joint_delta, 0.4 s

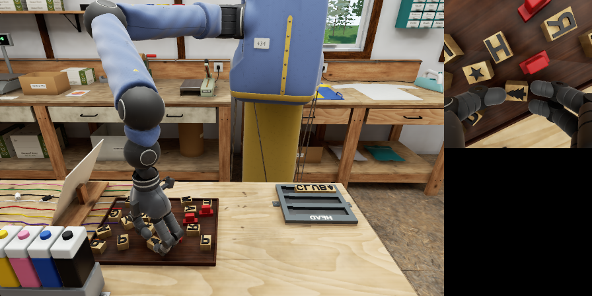R joints 93 27 -114 77 -69 7 71, 898 -209 25, 0 0 -100, 35 94 0, 32, tips 0 -28 159, 15 27 160, -15 27 160. Torso joints 720. Base. Camera 1360 93 554, -87 -23 -44, -25 97 0

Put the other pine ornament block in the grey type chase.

R500501500500501500499479t500504499i500496500m500496500 B500500500
